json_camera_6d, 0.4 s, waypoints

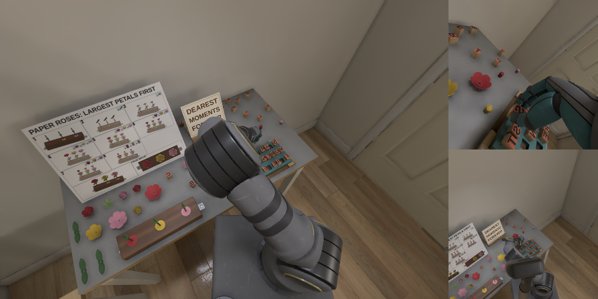R 102 -29 797, 7 44 90, 82 -53 20, 11, tips 13 27 104, 20 50 106, 6 51 105. Base. Head 1 57. Camera 738, 0 -54 -84
{"arm": {"position": [0.102, -0.029, 0.797], "rotation": [-0.565, -0.725, 0.395, 0.823, -0.532, 0.200], "gripper": 0.011, "thumb": [0.013, 0.027, 0.104], "index": [0.020, 0.050, 0.106], "middle": [0.006, 0.051, 0.105]}, "base": [0.000, 0.000, 0.000], "head": [0.014, 0.999]}

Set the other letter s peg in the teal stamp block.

{"arm": {"position": [0.116, 0.031, 0.767], "rotation": [-0.510, -0.753, 0.415, 0.855, -0.498, 0.146], "gripper": 0.000, "thumb": [0.015, 0.040, 0.100], "index": [0.019, 0.043, 0.104], "middle": [0.005, 0.046, 0.103]}, "base": [0.000, 0.000, 0.000], "head": [0.014, 0.996]}
